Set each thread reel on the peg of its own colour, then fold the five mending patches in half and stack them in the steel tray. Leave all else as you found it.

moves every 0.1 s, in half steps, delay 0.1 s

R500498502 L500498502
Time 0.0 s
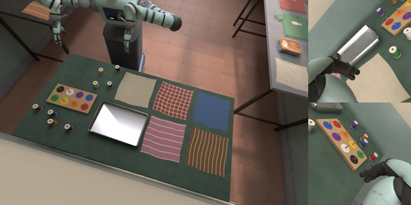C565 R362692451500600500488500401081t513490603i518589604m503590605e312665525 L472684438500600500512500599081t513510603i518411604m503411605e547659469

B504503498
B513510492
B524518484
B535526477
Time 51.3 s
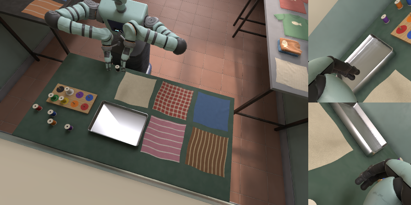C565 R440718422500600500496500400049t513509605i518570606m504570605e368653448 L472684399500600500526500597081t513510603i518411604m503411605e550659419

R529514528e524516482
R524512527
R522512523500498500500
R519508519
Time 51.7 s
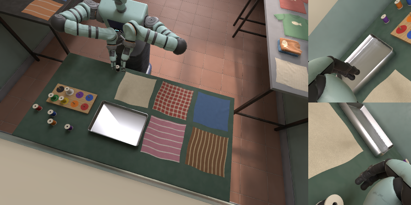C565 R447722428500600500497500400049t513509605i518570606m504570605e376655444 L472684399500600500526500597081t513510603i518411604m503411605e550659419

R512504514
R503500506500498498500
R498498502
hold
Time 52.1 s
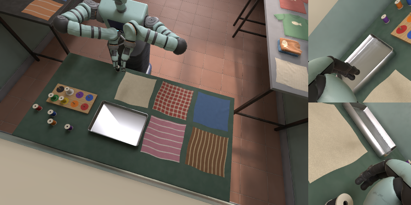C565 R449723430501600500498500400049t513509605i518570606m504570605e379656443 L472684399500600500526500597081t513510603i518411604m503411605e550659419

hold
hold
R498504502
R498510502t500501500i500499500m500499500
R498518502t500504500i500498500m500498500
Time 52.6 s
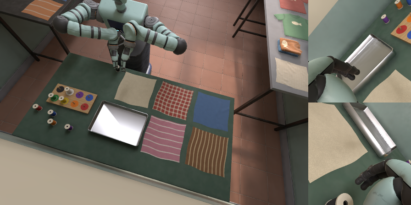C565 R449724430501600500499500400049t513509605i518570606m504570605e379656443 L472684399500600500526500597081t513510603i518411604m503411605e550659419

R500524502500500502500t500501500i500499500
R500526502t500503500i500498500
R498526502t500508499i500494499m500496499
R498520502t500502500i500499500m500499500
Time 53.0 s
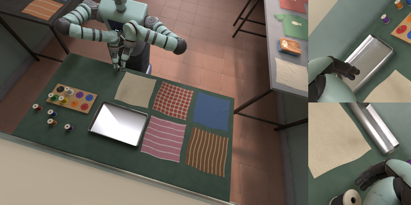C565 R449730430500600500499500400045t513511605i518569606m504569606e381659442 L472684399500600500526500597081t513510603i518411604m503411605e550659419

R498512502t500498500i500501500e502506498
R498504502e502500500
R498500502
hold
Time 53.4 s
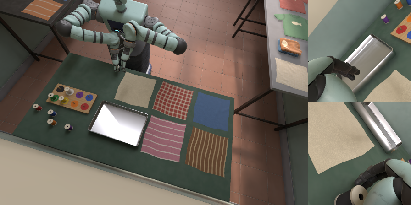C565 R449733430500600500498500400043t513512605i518567606m504568605e382660441 L472684399500600500526500597081t513510603i518411604m503411605e550659419

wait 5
Rt500505500i500495500m500495500
hold
Rt500505500i500495500m500495500
Rt500505500i500494500m500494500
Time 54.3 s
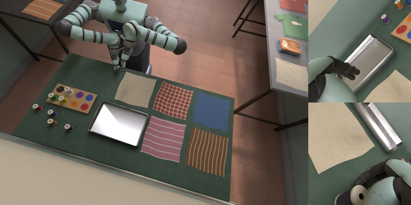C565 R449733430500600500499500400037t513515605i518564606m504564606e382660441 L472684399500600500526500597081t513510603i518411604m503411605e550659419

Rt500505500i500494500m500495500
Rt500505500i500494500m500494500
Rt499500500i500494500m500494500
Rt500504499i500497499m500499499
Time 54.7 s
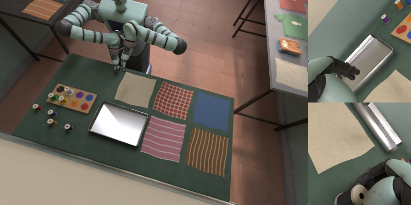C565 R449733430500600500499500400027t513519605i518558606m504558606e382660441 L472684399500600500526500597081t513510603i518411604m503411605e550659419

R498498502t500511497i499495498m500498498
Rt501519495i499492497m500497498
Ri499490497m500495498
Rm500494498
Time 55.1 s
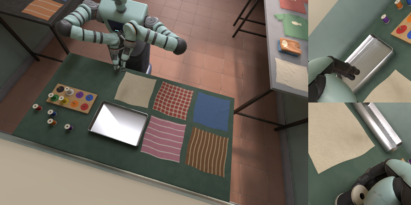C565 R449733430500600500499500400024t513520604i518557605m504558605e382661441 L472684399500600500526500597081t513510603i518411604m503411605e550659419

hold
hold
R498480502
R496464501
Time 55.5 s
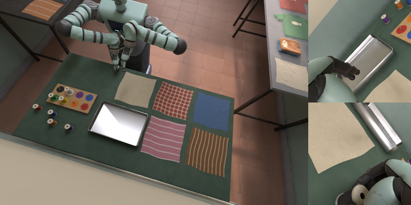C565 R449733430500600500499500400024t513521604i517556605m503558605e382661441 L472684399500600500526500597081t513510603i518411604m503411605e550659419

R496458501
R496456501
R492458499
R490460498
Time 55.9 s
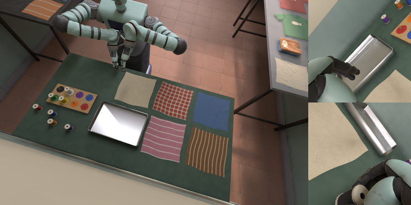C565 R448724429500600500499500400024t513521604i517557605m503558605e379655443 L472684399500600500526500597081t513510603i518411604m503411605e550659419

R483464493502502500500
R474468488
R459470480500502500500
R443470472498504500500
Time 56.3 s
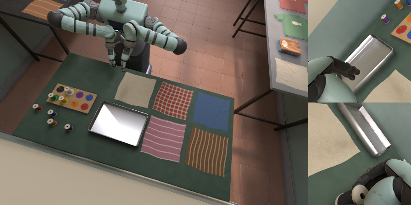C565 R442716426500600501497501400024t513521604i517557605m503558605e371650448 L472684399500600500526500597081t513510603i518411604m503411605e550659419

R426472463498508500500
R412478457500508500500
R408484455500508500500
R408490455500508502500
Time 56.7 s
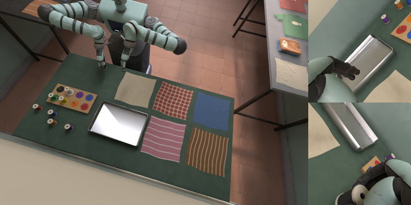C565 R426712418501600501493501400024t513521604i517557605m503558605e358650456 L472684399500600500526500597081t513510603i518411604m503411605e550659419

R410494453500508502500
R410498453500508500500
R408500453498508500500
R408500453498506500500
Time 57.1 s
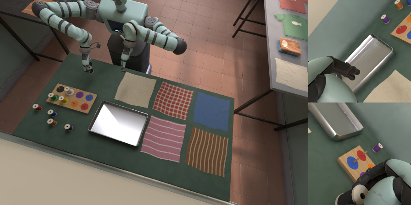C565 R406712407501600501487501401024t513521604i517556605m503558605e346653466 L472684399500600500526500597081t513510603i518411604m503411605e550659419

R412500455498506502500
R414500456498508502500
R419500458500508500500
R423500459498506500500
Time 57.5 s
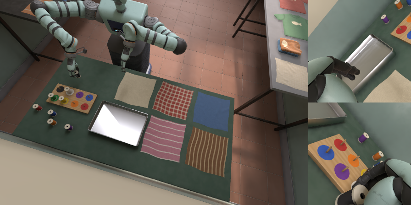C565 R386712396500600501481501402024t513521604i517556605m503558605e339656473 L471684399500600500526500597081t513510603i518411604m503411605e550659419

R428502464498506500500
R436502467
R443502470498504502500
R450504475498506502500
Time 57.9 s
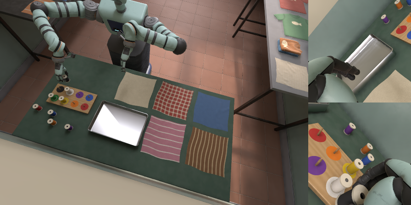C565 R370713388501600501478501402024t513521604i517556605m503558605e337659475 L471684399500600500526500597081t513510603i518411604m503411605e550659419

R456508478
R463512481500502500500
R467512483500504500500
R469512484
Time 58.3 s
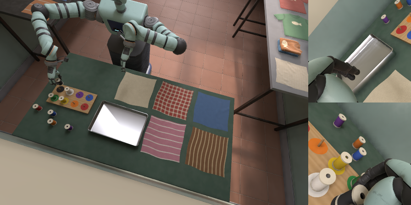C565 R360716383500600501475501403024t513521604i517556605m503558605e337661474 L471684399500600500526500597081t513510603i518411604m503411605e550659419

R474512488498502500500
R478510491498502500500
R487504496
hold
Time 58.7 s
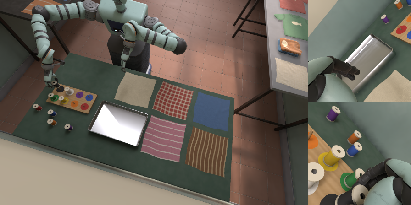C565 R355719380501600501473501404024t513521604i517556605m503558605e337664473 L471684399500600500526500597081t513510603i518411604m503411605e550659419

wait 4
R502496502
hold
R502496502
R502496502
hold
hold
R500498502
R500504502
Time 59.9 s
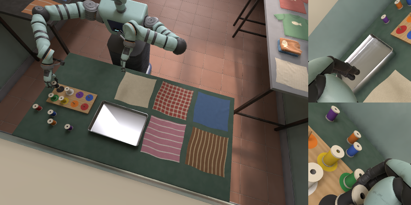C565 R355719380500600500473501404024t513521604i517556605m503558605e337664473 L471684399500600500526500597081t513510603i518411604m503411605e550659419

R502508502
R502508502
R501508504
R501508504
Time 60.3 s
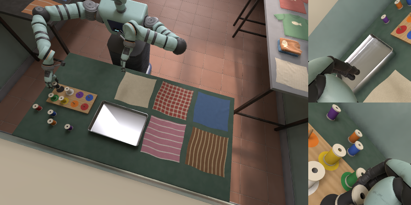C565 R355721380500600500473500404024t513521604i517556605m503558605e337665473 L471684399500600500526500597081t513510603i518411604m503411605e550659419

R500508502
R500508502
R500506502
R502506502
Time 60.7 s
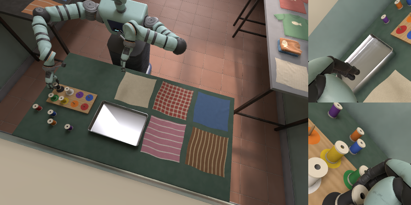C565 R355724380500600501473501404024t513521604i517556605m503558605e337666472 L471684399500600500526500597081t513510603i518411604m503411605e550659419

R500508502
R500508502
R500508502
R501508504
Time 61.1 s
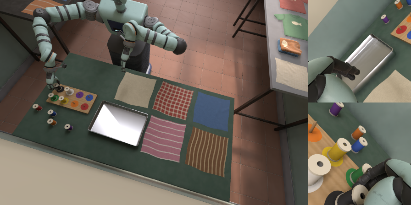C565 R355726380500600500473501404024t513521604i517556605m503558605e337667472 L471684399500600500526500597081t513510603i518411604m503411605e550659419

R500508502
R502508502
R502508502
R500508502
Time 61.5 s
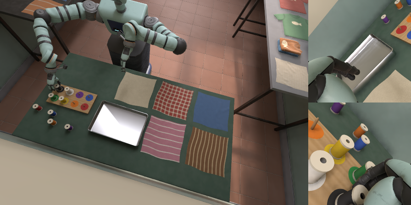C565 R355729380500600500473501404024t513521604i517556605m503558605e337668472 L471684399500600500526500597081t513510603i518411604m503411605e550659419

R500504502t500516496
hold
R500502502
hold
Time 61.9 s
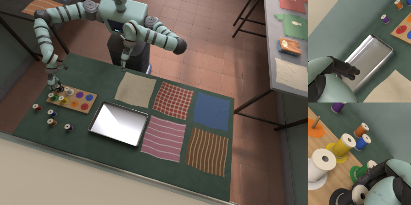C565 R355730380500600500473500404024t513520604i517556605m503557605e337669472 L472684400500600500526500597081t513510603i518411604m503411605e550659419

R500498502
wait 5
Rt500514497i500492498m500495499
Rt500506499i500496499m500498500
Rt500499500i500501500m500501500
Rt500499500
Rt500499500i500502500m500502500
Rt500498500i500502500m500502500
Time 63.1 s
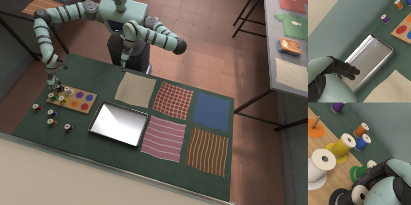C565 R355730380500600500473500404027t513518605i518558605m503559605e337669472 L471684399500600500526500597081t513510603i518411604m503411605e550659419

Rt500496500i500505500m500505500
Rt500492500i500508500m500507500
Rt500494500i500507500m500506500
Ri500505500
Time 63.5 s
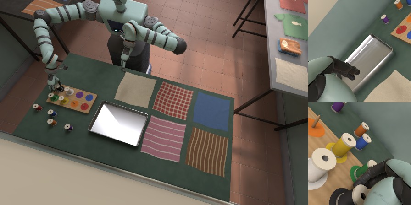C565 R355730380500600500473501404036t512514605i518563605m503564605e337669472 L471684399500600500526500597081t513510603i518411604m503411605e550659419

Rm500502500
hold
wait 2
R503482504t500499500i500501500m500501500
R501464504t500498500i500502500m500502500
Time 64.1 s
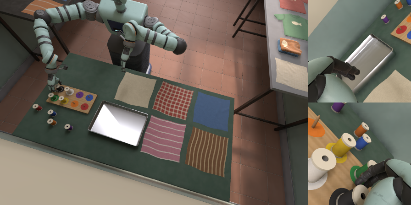C565 R355730380500600500473501404044t512511605i518567605m503568605e337669472 L471684399500600500526500597081t513510603i518411604m503411605e550659419

R500448502i500502500
R500438502t500498500i500502500m500502500
R502444502
R502458502
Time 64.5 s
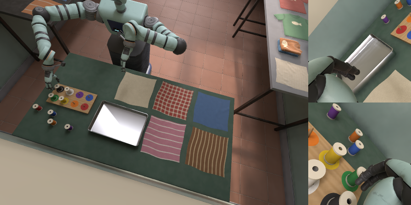C565 R355720380500600500473500404048t512509605i518569605m503569605e337664473 L471684399500600500526500597081t513510603i518411604m503411605e550659419

R500476502
hold
hold
hold
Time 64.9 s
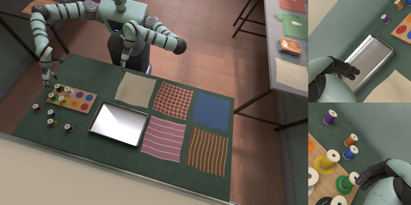C565 R355715380500600500473501404049t512508605i518570605m503570605e337662473 L471684399500600500526500597081t513510603i518411604m503411605e550659419

B503502500
B512510500
B525519500
B535526500
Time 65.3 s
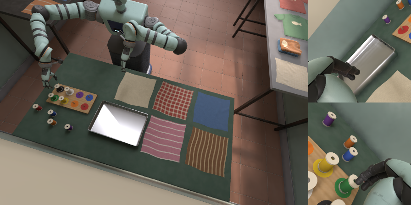C565 R356714377501600500473500404049t512508605i518570605m503570605e339662471 L472683397500600499526500597081t513510603i518411604m503411605e551659417

B540531501
B540531501
B535527500
B526520500
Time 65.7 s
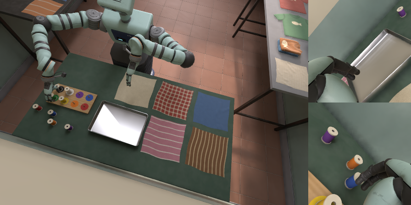C565 R365716354500600501474501404049t512508605i518570605m503570605e347662451 L482684374500600501526499597081t513510603i518411604m503411605e559660397

B514511501
hold
hold
hold
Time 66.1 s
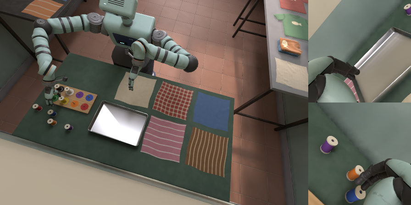C565 R368714350500600500474500404049t512508605i518570605m503570605e350662443 L485683370500600500526500597081t513510603i518411604m503411605e563659389

hold
R503502495
hold
hold
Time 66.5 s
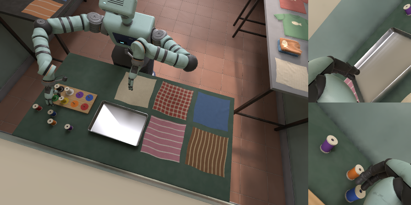C565 R368715349500600501474501404049t512508605i518570605m503570605e350662442 L485684369500600500526500597081t513510603i518411604m503411605e563659389

hold
hold
R500498500
R492498489500504500500
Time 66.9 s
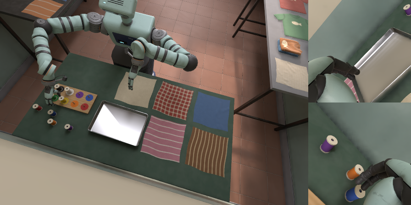C565 R368715349500600500474500404049t512508605i518570605m503570605e350662443 L484684369500600500526500597081t513510603i518411604m503411605e563659389

R481500479500510500500
R469504468498516500500
R461510459498518502500
R461520457498518502500
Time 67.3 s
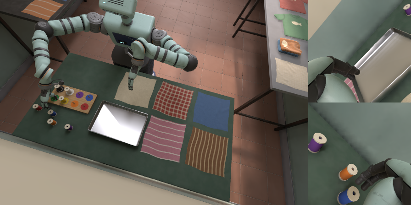C565 R362716343501600500465500406049t512508605i518570605m503570605e352664439 L484684369500600500526500597081t513510603i518411604m503411605e563659389

R466526463498516500500
R473526472498512500500
R483522482498506502500
R493512493
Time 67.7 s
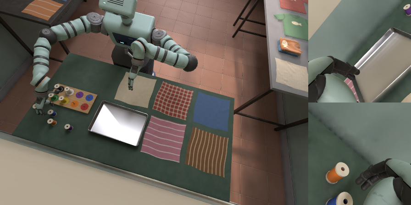C565 R355722335501600500456501410049t512508605i518570605m503570605e357668431 L484684369500600500526500597081t513510603i518411604m503411605e563659389

hold
hold
R501496504500502500500
hold
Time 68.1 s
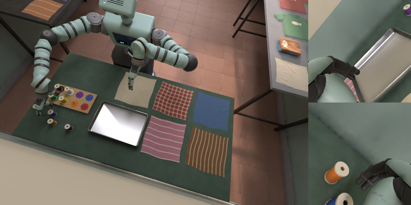C565 R355723335500600500456500410049t512508605i518570605m503570605e358670430 L484684369500600500526500597081t513510603i518411604m503411605e563659389

R500496502
hold
R502502502
R502510502t500501500i500499500
R500518502t501505500i500496500m501498500
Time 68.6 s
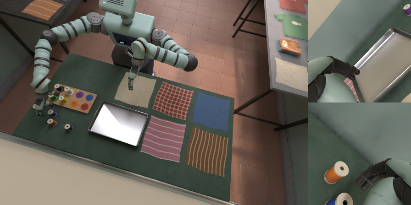C565 R355724334500600500455500411049t512508605i518570605m503570605e358670430 L484684369500600500526500597081t513510603i518411604m503411605e563659389

R501524504t500502500i500498500
R501526504t500505500i500497500m500498500
R500526502t500499500i500499500m499500500
R500520502t500499500i500501500m500499500
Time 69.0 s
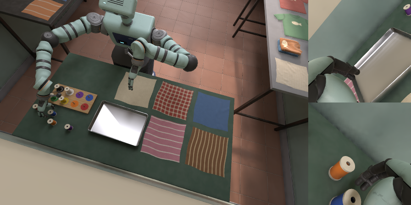C565 R354730334500600500455500411044t513512605i518567605m504568605e358673429 L484684369500600500526500597081t513510603i518411604m503411605e563659389

R501512504i500501500
hold
hold
hold
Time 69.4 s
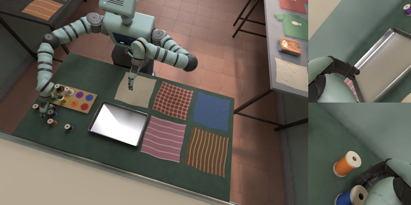C565 R354733334500600500455500411044t513511605i518568605m504568605e358675429 L484684369500600500526500597081t513510603i518411604m503411605e563659389

Rt500505500i500495500m500495500
hold
Rt500505500i500495500m500495500
Rt500505500i500495500m500495500
Rt500504500i500495500m500495500
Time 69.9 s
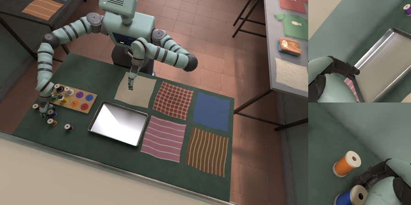C565 R354733335500600500455500411035t513515605i518563605m504563605e358675429 L484684369500600500526500597081t513510603i518411604m503411605e563659389

Rt500504500i500495500m500495500
Rt500505500i500495500m500495500
Rt500500499i500495500m500498500
Rt500505499i500498500
